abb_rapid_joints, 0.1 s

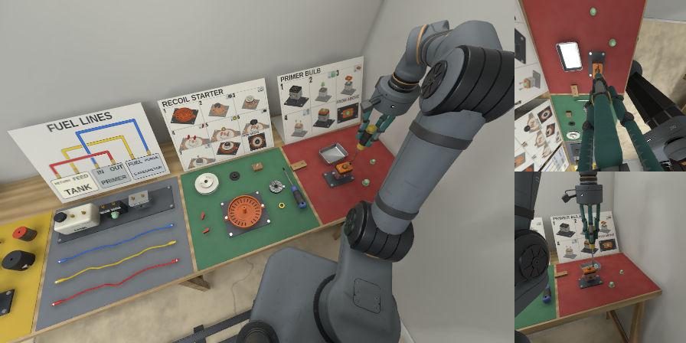R joints 1 -1 19 92 -23 82 -17, 573 0 241, -1 0 -100, -10 -99 0, 32. Torso joints 832. Camera 5 191 772, 51 18 -84, 33 -94 0
MoveAbsJ [1.0,-1.4,19.4,92.0,-23.3,81.7,-17.1], vmax, fine, tool0;
g_MoveTo 32.2;
Set_torso [831.7];

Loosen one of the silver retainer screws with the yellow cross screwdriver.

MoveAbsJ [5.0,-7.4,19.7,92.0,-23.5,81.5,-45.5], vmax, fine, tool0;
g_MoveTo 15.3;
